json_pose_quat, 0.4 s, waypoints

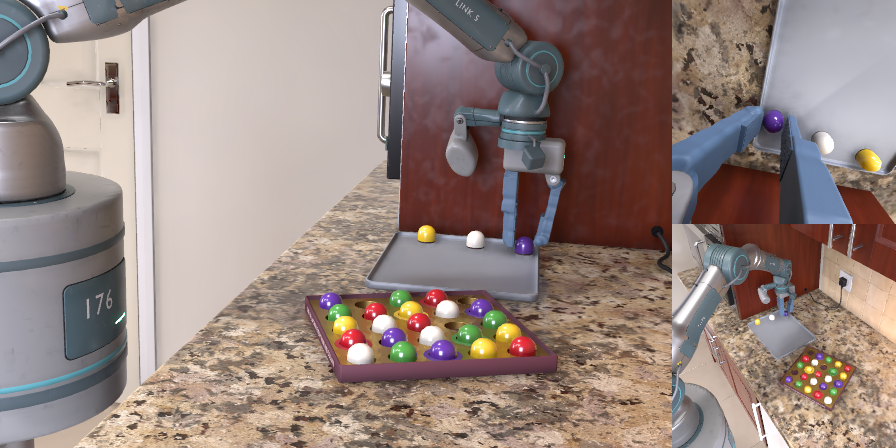R 620 399 27, -1 0 -100, -100 -2 1, 27. Camera 727 -976 361, -26 94 -23, 96 27 2
{"arm": {"position": [0.620, 0.399, 0.027], "rotation": [0.003, 0.713, -0.701, -0.002], "gripper": 0.027}}

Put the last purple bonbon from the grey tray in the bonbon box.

{"arm": {"position": [0.621, 0.399, 0.023]}}
